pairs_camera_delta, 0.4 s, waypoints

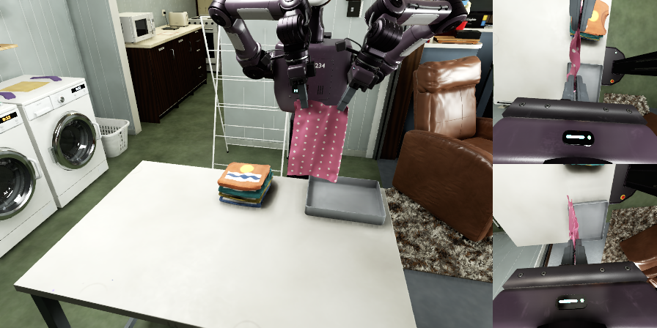R 172 -179 936, 24 86 45, 24 -50 83, 3. L 275 -168 915, -35 76 55, 23 -50 83, 4. Base. Camera 1513, -1 -86 -51

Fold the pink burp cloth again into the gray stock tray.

R: position x=-1 y=+0 z=+0 rotation rx=+0.0 ry=+0.0 rz=-0.1 grip=+1 | L: position x=-1 y=+0 z=+0 rotation rx=+0.0 ry=+0.1 rz=-0.1 grip=+1 | base forward=-2 left=+60 turn_left=-0.1
